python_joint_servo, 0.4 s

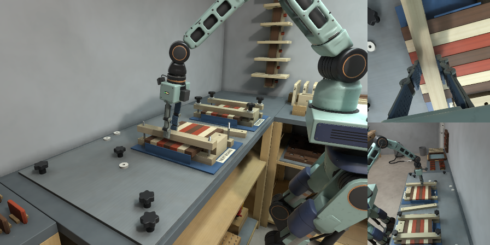R joints -27 39 -3 94 -3 40 35, 552 218 102, 14 -2 -99, -14 -99 0, 34. Torso joints 365. Base. Camera 182 914 401, 39 -86 -32, -91 -41 0
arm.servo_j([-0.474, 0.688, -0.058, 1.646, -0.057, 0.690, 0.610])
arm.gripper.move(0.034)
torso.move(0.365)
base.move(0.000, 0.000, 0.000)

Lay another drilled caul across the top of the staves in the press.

arm.servo_j([-0.475, 0.704, -0.058, 1.652, -0.057, 0.667, 0.611])
arm.gripper.move(0.000)
